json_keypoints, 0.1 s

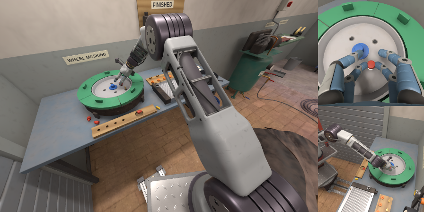R 1004 394 126, 13 66 -74, 98 -20 0, 34, tips 18 -25 147, 18 25 147, -18 16 150, -18 -16 150. Base. Camera 303 181 552, 69 -8 -72, -11 -99 0
{"arm": {"points": [988.0, 315.3, 214.6, 977.5, 399.8, 125.9, 1030.4, 388.9, 125.7], "thumb": [18.4, -25.0, 146.9], "index": [18.4, 25.0, 146.7], "middle": [-18.4, 16.3, 150.2], "ring": [-18.4, -16.0, 150.4]}, "base": [0.0, 0.0, 0.000]}

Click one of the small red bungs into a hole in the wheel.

{"arm": {"points": [988.2, 315.4, 205.0, 977.6, 399.9, 116.3, 1030.3, 389.0, 116.0], "thumb": [18.4, -25.5, 147.0], "index": [18.4, 24.9, 146.8], "middle": [-18.4, -2.2, 143.9], "ring": [-18.4, 2.2, 144.0]}, "base": [0.1, 0.0, -0.001]}
